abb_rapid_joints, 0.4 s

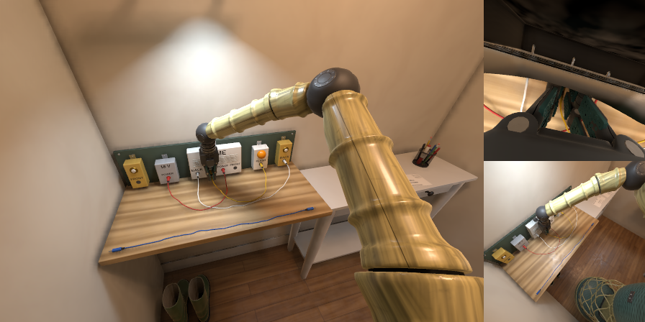R joints 115 17 45 83 -62 -57 50, 872 -61 64, 9 0 -100, -1 -100 0, 11. Torso joints 641. Camera 134 -22 638, 80 -21 -56, -25 -97 0
MoveAbsJ [115.4,17.3,45.1,82.9,-61.8,-57.1,49.7], vmax, fine, tool0;
g_MoveTo 10.8;
Set_torso [641.0];

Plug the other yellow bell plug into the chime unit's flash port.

MoveAbsJ [115.1,17.1,45.1,82.0,-62.2,-56.3,49.4], vmax, fine, tool0;
g_MoveTo 0.0;
